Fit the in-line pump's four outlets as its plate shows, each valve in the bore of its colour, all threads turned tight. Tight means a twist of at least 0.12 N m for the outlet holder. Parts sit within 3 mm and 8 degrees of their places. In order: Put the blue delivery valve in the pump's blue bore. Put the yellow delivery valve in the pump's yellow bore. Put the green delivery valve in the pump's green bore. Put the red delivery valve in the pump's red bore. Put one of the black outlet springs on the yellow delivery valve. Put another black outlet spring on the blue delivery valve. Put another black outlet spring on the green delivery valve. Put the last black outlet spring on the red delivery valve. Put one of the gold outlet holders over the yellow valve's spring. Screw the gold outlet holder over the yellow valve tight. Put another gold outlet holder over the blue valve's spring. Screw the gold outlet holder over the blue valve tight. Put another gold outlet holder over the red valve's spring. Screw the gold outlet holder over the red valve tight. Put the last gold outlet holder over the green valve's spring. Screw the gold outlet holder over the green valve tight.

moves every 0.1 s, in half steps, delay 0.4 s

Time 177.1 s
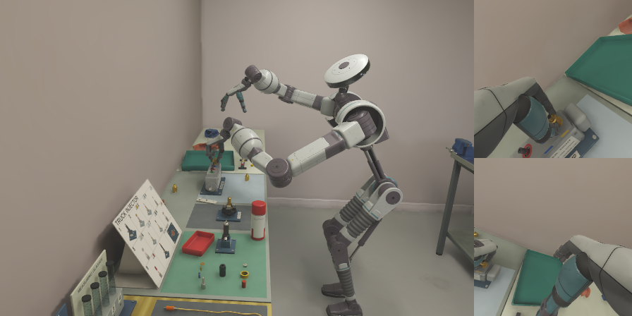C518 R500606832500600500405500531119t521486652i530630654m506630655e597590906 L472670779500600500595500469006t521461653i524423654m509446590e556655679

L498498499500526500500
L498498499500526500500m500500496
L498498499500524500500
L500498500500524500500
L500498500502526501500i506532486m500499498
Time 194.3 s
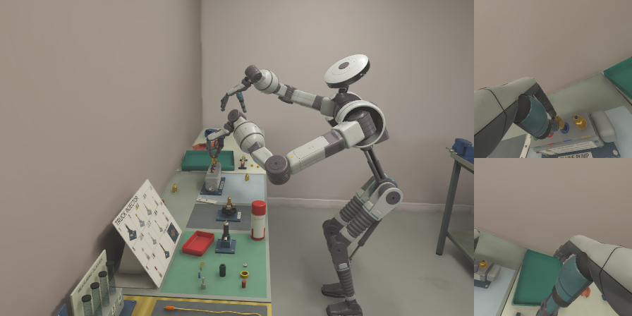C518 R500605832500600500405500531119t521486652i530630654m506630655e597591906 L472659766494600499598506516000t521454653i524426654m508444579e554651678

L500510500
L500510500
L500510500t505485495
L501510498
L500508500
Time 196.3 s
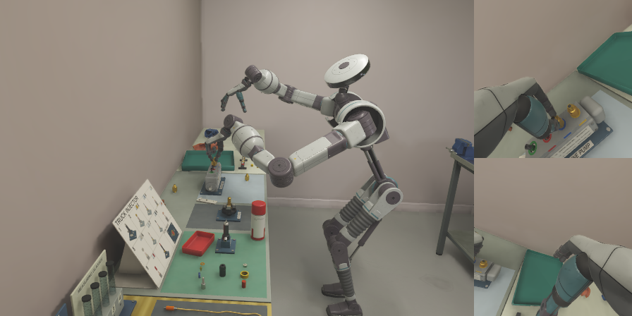C518 R500605832500600500405500531119t521486652i530630654m506630655e597591906 L472664766499600500597500474000t523454653i524426654m508444579e556651669

hold
hold
hold
Lt503487496i502512496
Lt501495499i501505499
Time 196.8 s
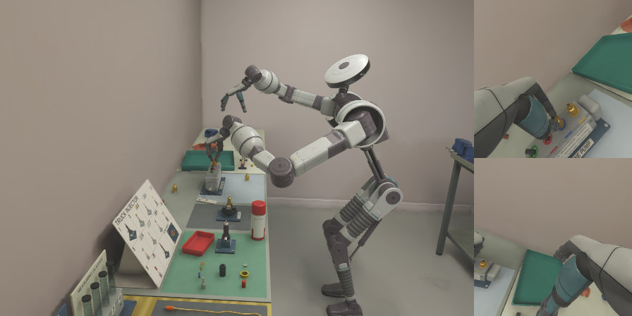C518 R500605832500600500405500531119t521486652i530630654m506630655e597591906 L471664766500600500595500468000t522454653i524426654m508444579e557650668

Lt500501500i500499500
hold
Li500499500
Lt501500500
Lt500502500i499498500
Lt500508500i499494500m500500502
Lt500513500i499490500m500502505
Lt500512500i499490500m500503507
Lt500507500m500501508
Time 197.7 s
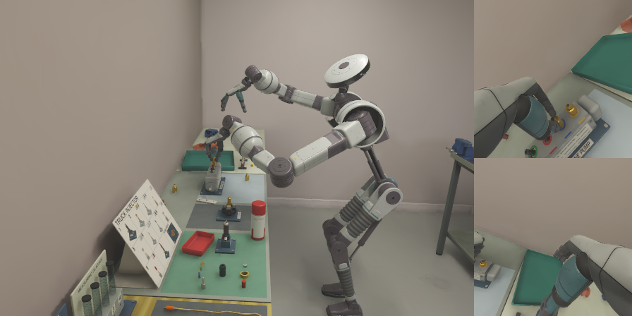C518 R500605832500600500405500531119t521486652i530630654m506630655e597591906 L471664766500600500595500468002t522457653i524425654m508444579e556650668

Li500498500
L501500498m500498505
L501504494500492500500m500500503
L499512487501482498500m500500503
L499516482501478498500
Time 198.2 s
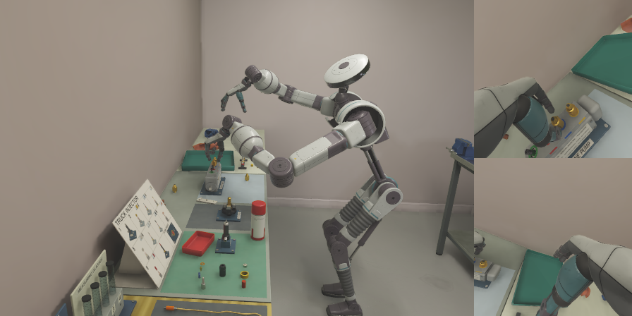C518 R500605832500600500405500531119t521486652i530630654m506630655e597591906 L471664766500600500595500468021t521470653i523413654m508447588e556650668

L498514480500478500500
L499512478499476502500
L500512480500476500500
L513508495500484500500
L527504514
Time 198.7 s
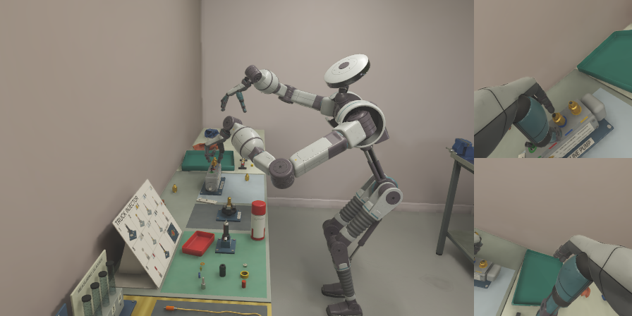C518 R500605832500600500405500531119t521486652i530630654m506630655e597591906 L471667763501600500598500479022t521471653i523413654m509446592e557652668

L528500536
L517500551
L496500555i500503500e481490544
L480502550i501508499
L463498519
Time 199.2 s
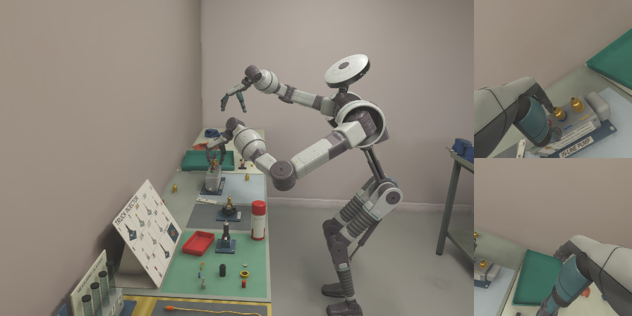C518 R500605832500600500405500531119t521486652i530630654m506630655e597591906 L474669762500600501600500492022t521471653i523412655m509446593e559654668

L460500491i500501500
L469502460500500500500
L485502445
L506500446
L522500455
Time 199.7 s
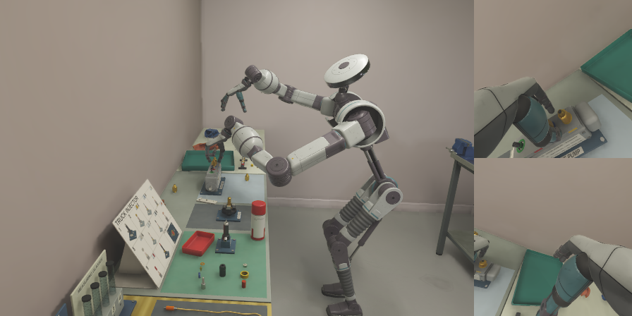C518 R500606833500600500405500531119t521486652i530630654m506630655e597590906 L470668772500600500600500492021t521471653i523414654m509446593e555653677

L536500483t499497500
L539500511e507504490
L530500537t499500500
L514500552t500501500
L495500557
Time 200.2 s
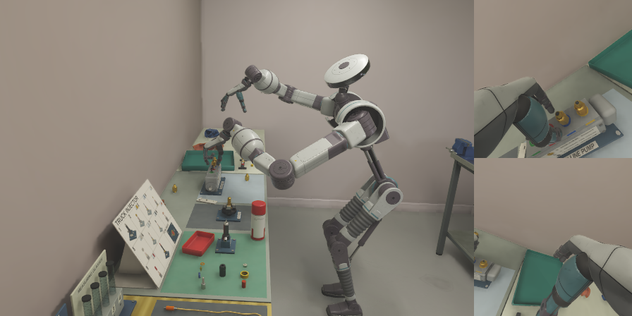C518 R500605832500600500405500531119t521486652i530630654m506630655e597590906 L471669760500600500600500492022t522472653i522413655m509446593e558653669

L481502548i501508499
L466500518
L461498490i500501500
L468500462
L484502447i500499500
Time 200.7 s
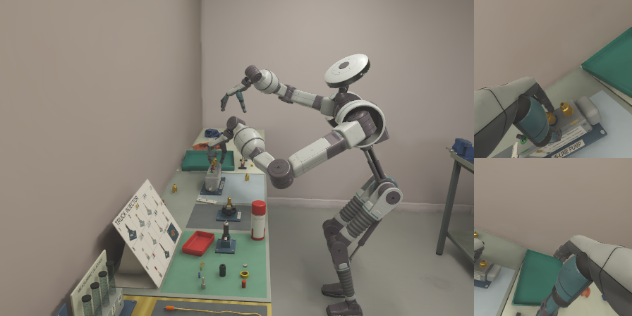C518 R500606832500600500405500531119t521486652i530630654m506630655e597590906 L474669770500600500600500492022t521471653i522412655m509446593e557654674

L506502446t499499500e514502452
L522502455t498495499e517504451
L536500483
L539500511t500499500
L532498538
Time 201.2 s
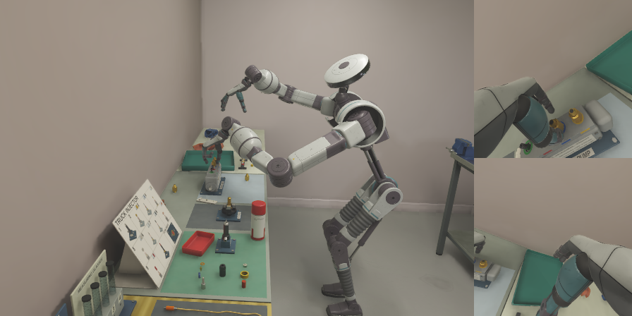C518 R500605832500600500405500531119t521486652i530630654m506630655e597590906 L468669764501600500600499492025t523475654i523413655m509446593e556653674

L516502553
L496502555
L479502548i501508500
L464498517i501506500
L460498491i500502500
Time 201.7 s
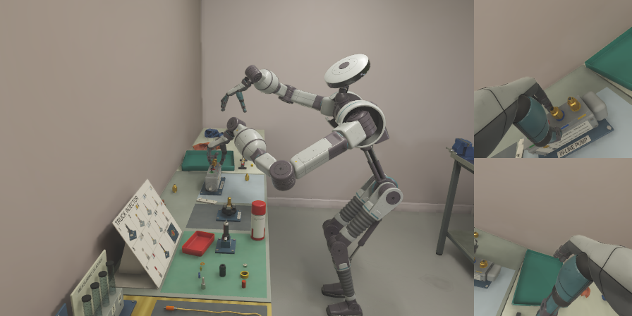C518 R500605832500600500405500531119t521486652i530630654m506630655e597590906 L475668764500600500600500493024t522471653i521407655m509446593e558654669

L468500462i500499500e499488478
L484500447
L506500446
L522500455t497495499
L537502481
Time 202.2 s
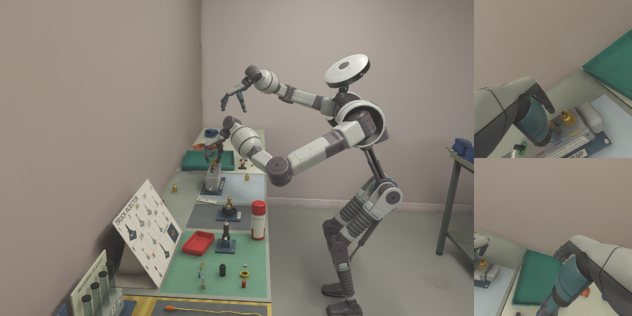C518 R500605832500600500405500531119t521486652i530630654m506630655e597590906 L469669770501600500600499492021t522471653i523414655m509446593e555653677

L540500509t499499500
L532500538
L515500555
L495502557i500503499
L479502548i501508499
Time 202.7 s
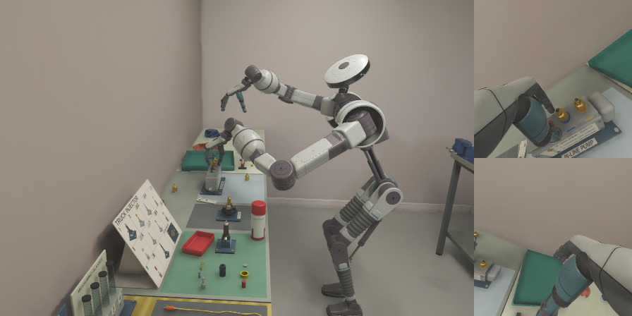C518 R500605832500600500405500531119t521486652i530630654m506630655e597591906 L473669760500600500600500492021t521471653i523413655m509446593e558654668

L464500517i500506499e486484522
L461498490i500501500
L469500460
L484502447
L503500447t499500500
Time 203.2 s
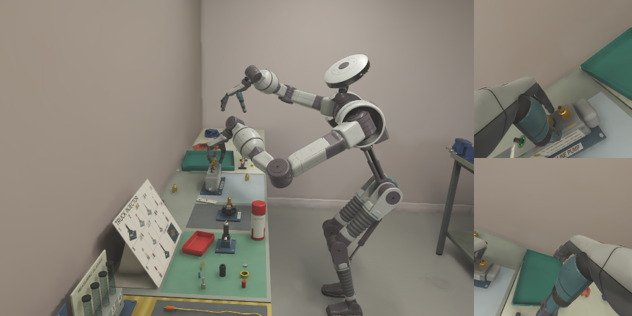C518 R500606832500600500405500531119t521486652i530630654m506630655e597591906 L473669772501600500600499492021t521471653i522413655m509446593e556654676

L522502455t498496499
L536502483
L541500511
L532498538e495502515
L516502553e487496534
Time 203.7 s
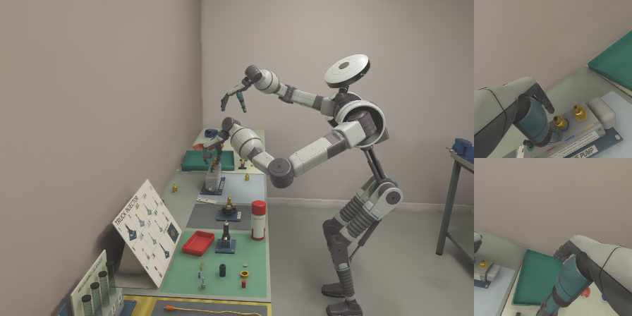C518 R500605832500600500405500531119t521486652i530630654m506630655e597591906 L469669762500600500600500492023t521472654i522413655m509446593e556653671

L495502557
L479502548i501508499
L464498517i501506499
L461498490i500501500
L468500462
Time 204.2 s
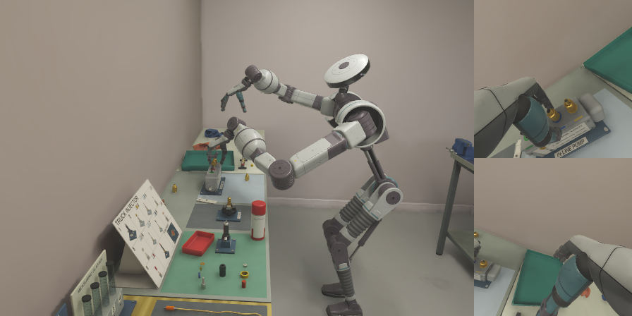C518 R500605832500600501405500531119t521486652i530630654m506630655e597590906 L475669767500600500600500493024t521471653i521407655m509446593e558654671

L484502447
L506500446
L522502455
L522502475
L511500490
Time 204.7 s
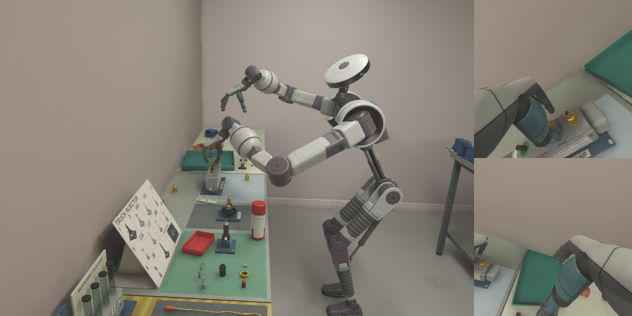C518 R500606832500600500405500531119t521486652i530630654m506630655e597590906 L468669768501600500600499492024t523474653i522413655m509446593e555652676

hold
hold
hold
L515500511e498498499
L529500524
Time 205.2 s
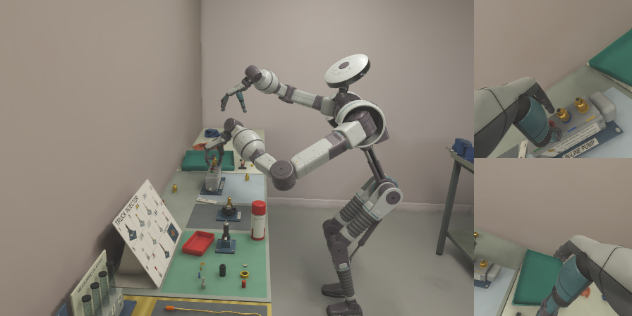C518 R500605832500600500405500531119t521486652i530630654m506630655e597590906 L471669759500600500600500492021t521471653i522413655m509446593e559654668

L527500542
L512500553
L491500555
L476500544i501507499
L464498513
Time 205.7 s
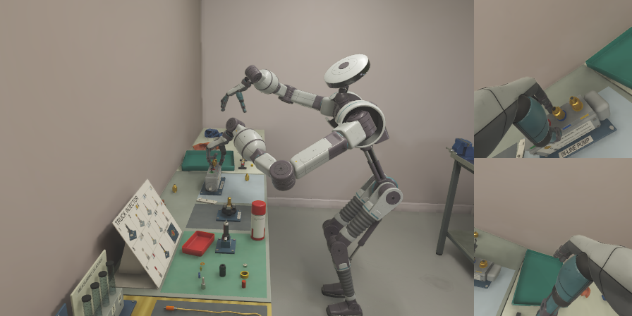C518 R500606832500600500405500531119t521486652i530630654m506630655e597591906 L474669762500600500600500492021t521471653i522413655m509446593e558654668

L462500483i500501500
L471502457
L489502445e509496458
L511500446
L525500458
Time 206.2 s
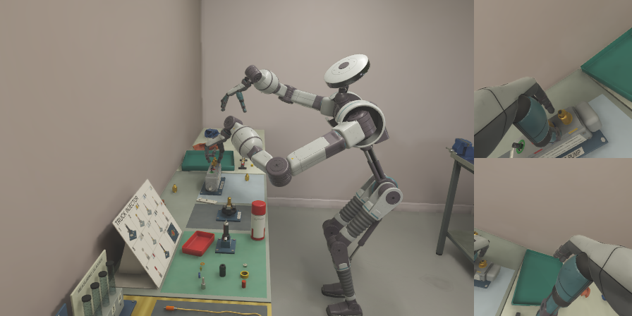C518 R500606833500600500405500531119t521486652i530630654m506630655e597591906 L470669771501600500600499492021t521471653i522413654m509446593e555653677

L536502487
L537500516
L527500542
L513500556
L494502554
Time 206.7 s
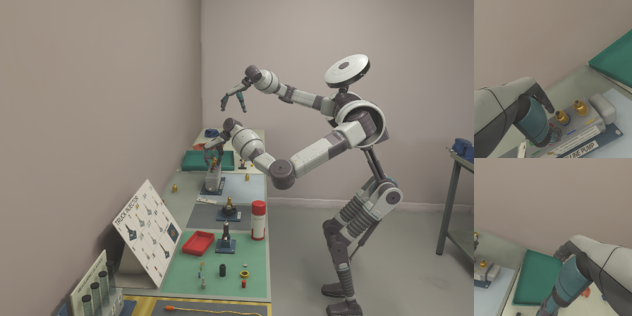C518 R500605832500600500405500531119t521486652i530630654m506630655e597591906 L471669760500600500600500492022t521471653i522413655m509446593e558653669

L477502542i501507499
L462500512e485482520
L461498485i500501500
L471500457
L489500445i500499500
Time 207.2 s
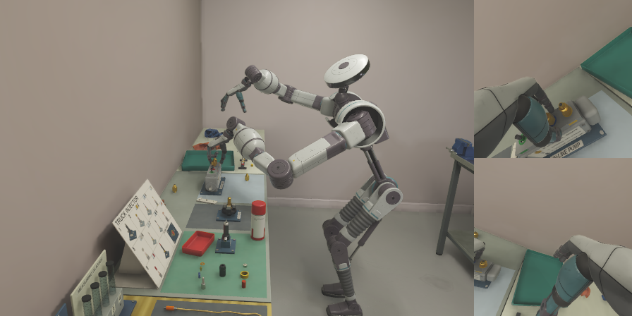C518 R500606832500600500405500531119t521486652i530630654m506630655e597591906 L474670770500600500600500492022t521471653i522412655m509446593e557655674

L509500445
L525502458
L536502487
L538500517
L527500542
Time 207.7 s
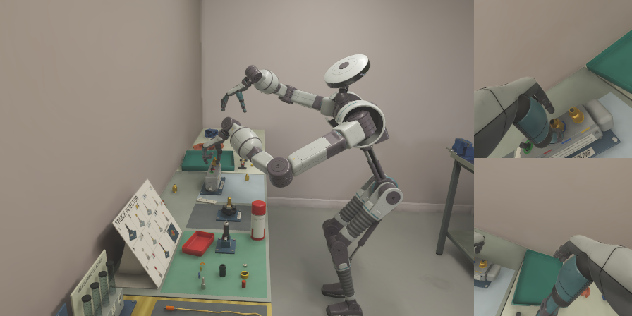C518 R500605832500600500405500531119t521486652i530630654m506630655e597591906 L468669764500600500600500492025t522474653i523413655m509446593e556652673

L514502554
L492502553i500504500e481490544
L475502542i501508499
L462498512i500504500
L463500486i500501500
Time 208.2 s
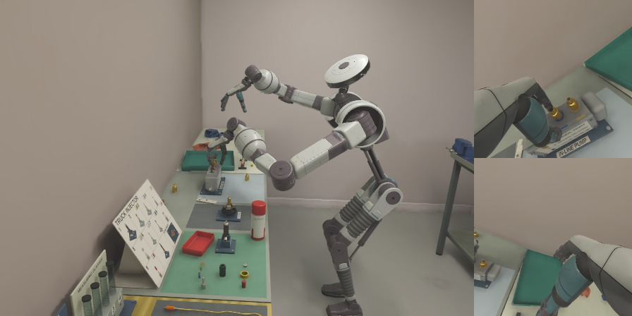C518 R500605832500600500405500531119t521486652i530630654m506630655e597591906 L475669765500600500600500493024t521471653i522407655m509446593e558655669

L473500458
L488500447
L508500447
L525500458
L536502487
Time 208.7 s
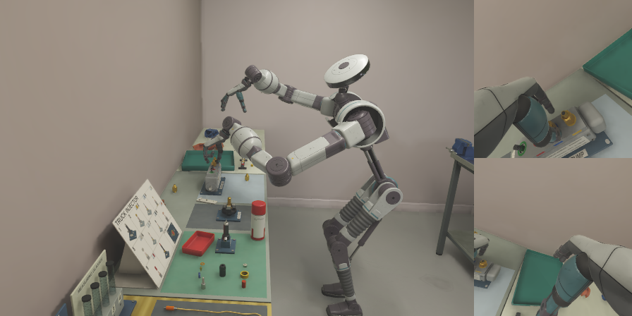C518 R500605832500600500405500531119t521486652i530630654m506630655e597591906 L468669769501600500600499492021t521471653i522414655m509446593e555653677

L539500515e504504495
L527500542e494500519
L512500553
L493502556
L477502542i501507499
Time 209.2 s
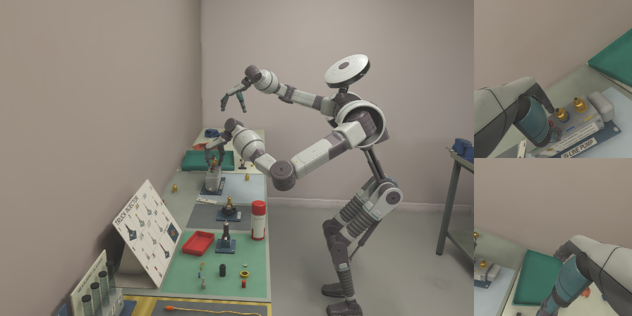C518 R500605832500600500405500531119t521486652i530630654m506630655e597591906 L473669761500600500600500492021t521471653i522413655m509446593e559654668

L462498512
L461498485i500501500
L473500458
L488502447i500499500
L509502445
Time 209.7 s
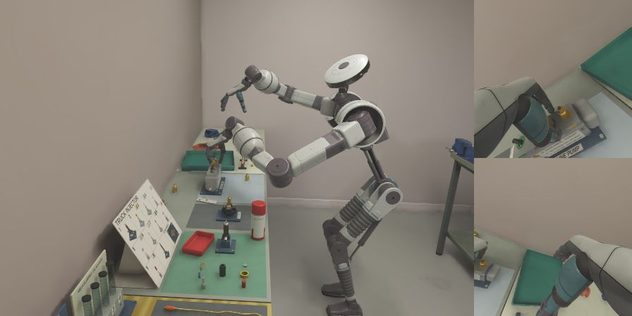C518 R500606832500600500405500531119t521486652i530630654m506630655e597591906 L472670772501600500600499492021t521471653i522413655m509446593e556654676

L525502458e518504453
L536502487
L538498517
L529500543
L511500555
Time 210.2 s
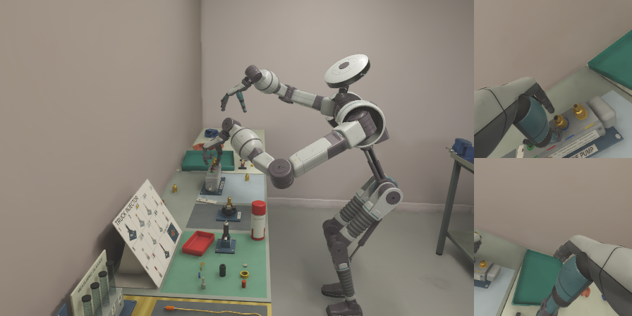C518 R500605832500600500405500531119t521486652i530630654m506630655e597591906 L469670761500600500600500492022t521472653i523413655m509446593e557653671

L491502555i500504500
L475500542i501508499
L463498510i500504500
L462498483i500501500
L473502458e503490473
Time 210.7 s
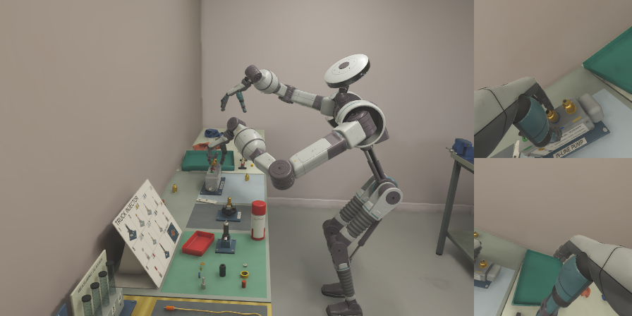C518 R500605832500600500405500531119t521486652i530630654m506630655e597590906 L475670768500600500600500492024t521471653i522408655m509446593e558655671

L488500447
L508500447
L523502458
L521502477t499497500
Lt500499500
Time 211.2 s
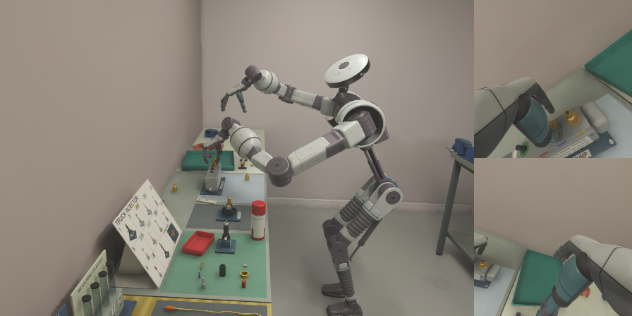C518 R500605832500600500405500531119t521486652i530630654m506630655e597590906 L468669767501600500600499492025t524475654i522413655m509446593e555652676

hold
hold
hold
L500500511500514500500
L500500524500528500500
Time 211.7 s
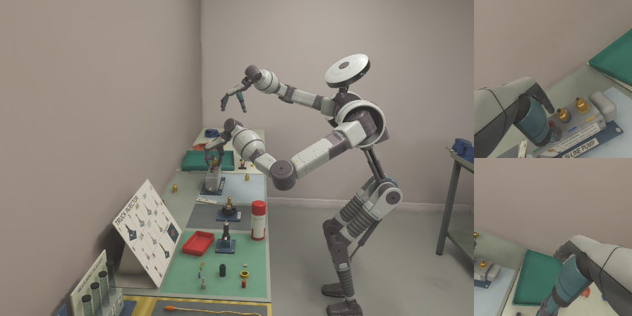C518 R500605832500600500405500531119t521486652i530630654m506630655e597590906 L471669760500600500600500492021t521471653i522413655m509446593e559654667

L502502531500534500500
L502502529500532500500
L501500518500522500500
hold
hold
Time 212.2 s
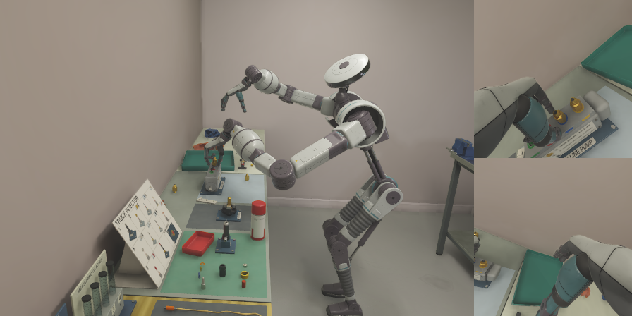C518 R500605832500600500405500531119t521486652i530630654m506630655e597590906 L471670763500600500598500480021t521470653i522413655m509446593e558653668

L500500500
hold
hold
Lt500499500i500502500
Lt500495500i500505500
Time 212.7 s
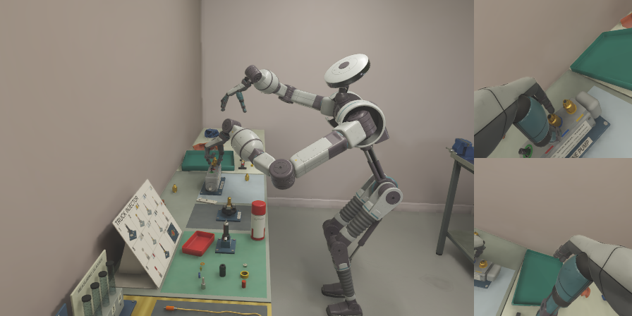C518 R500605832500600500405500531119t521486652i530630654m506630655e597590906 L471670766500600499595500468021t521470653i522413655m509446593e558653668

hold
Lt500496500i501505500
Lt500496500i501505500
Li501505500
Lt500496500i500502500
Lt500496500i499500500
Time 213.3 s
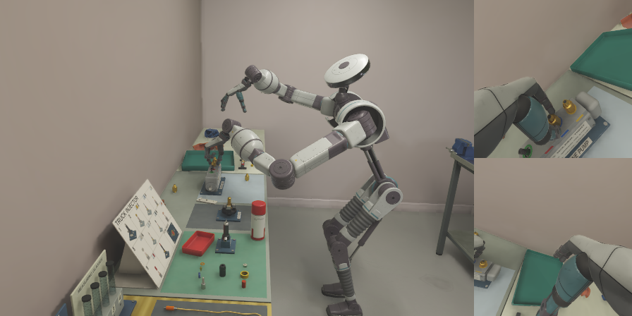C518 R500605832500600500405500531119t521486652i530630654m506630655e597590906 L471670766500600500595500468014t521466653i523418655m509446593e558653668

Lt501494498i501508498
Lt502481494i504522493m500500497
Lt503469488i506534486m500501496
L500500500t504466486i507536484m500500496
L500500500500502500500t504465486m500500496
L500500500500510500500t506465486i505535484m500500496
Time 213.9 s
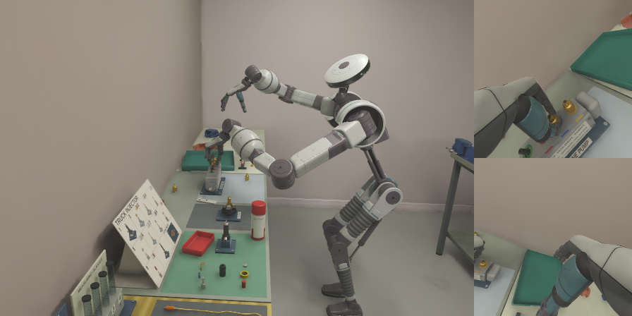C518 R500605832500600500405500531119t521486652i530630654m506630655e597590906 L471670766500600500595500468008t522462653i523422655m509446593e558653668

L499500497500518500500m500500496
L499500497500524500500m500500496
L500500500501526498500e500490485
L500500500501526498500m500500496
L500500500502524501500
